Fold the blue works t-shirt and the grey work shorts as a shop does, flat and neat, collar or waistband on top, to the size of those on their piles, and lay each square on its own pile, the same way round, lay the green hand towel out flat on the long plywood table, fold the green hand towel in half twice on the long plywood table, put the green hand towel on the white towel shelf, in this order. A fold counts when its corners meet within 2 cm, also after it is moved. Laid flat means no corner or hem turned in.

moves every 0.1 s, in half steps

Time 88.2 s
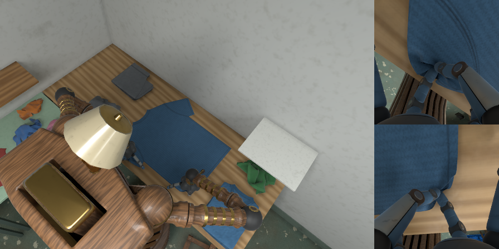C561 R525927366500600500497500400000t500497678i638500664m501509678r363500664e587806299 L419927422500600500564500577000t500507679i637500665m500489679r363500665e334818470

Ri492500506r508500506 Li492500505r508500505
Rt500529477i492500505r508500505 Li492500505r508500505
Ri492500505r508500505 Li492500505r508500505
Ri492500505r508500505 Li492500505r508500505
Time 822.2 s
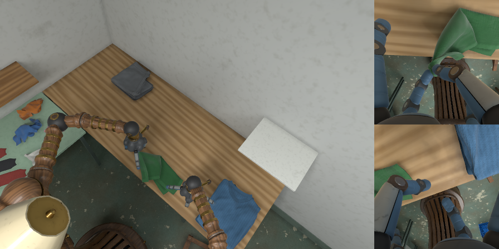C561 R523890345501600503467503406039t500470679i646500657m500530678r355500658e548796244 L440873411500600500599500516001t500501677i616500677m504481677r384500677e338813422

R446526513 L470508524500476500500
R445524515500502500500 L471508522500480500500
R448524514500504500500 L471508520500482500500
R448524514 L471508520502484501500
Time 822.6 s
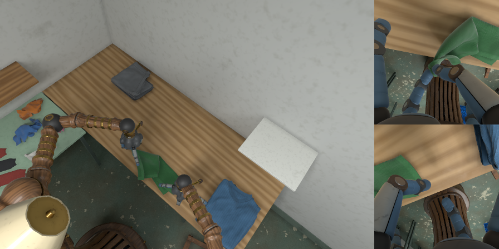C561 R511896349501600503464503407039t500470679i646500657m500530678r355500658e546800251 L433875417500600500595500532001t500501677i616500677m504481677r384500677e330815421

R448526514500502500500 L475510517502484501500
R450524515500504500500 L477510518500484500500
R450524515 L478510516500484500500
R450524515502502501500 L478510516500482500500
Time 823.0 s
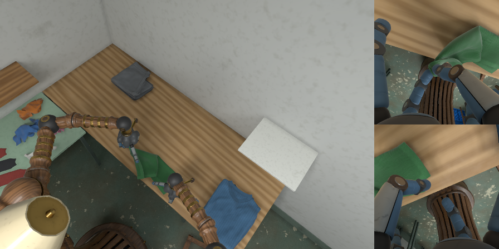C561 R500902353501600503462503407039t500470679i646500657m500530678r355500658e545804259 L428878421500600500590500544001t500501677i616500677m504481677r384500677e325817420

R450524515502502501500 L478510515500482500500
R452522514500504500500 L479510513500484500500
R460520511 L484508512502486501500
R470516509500502500500 L487506510502490501500
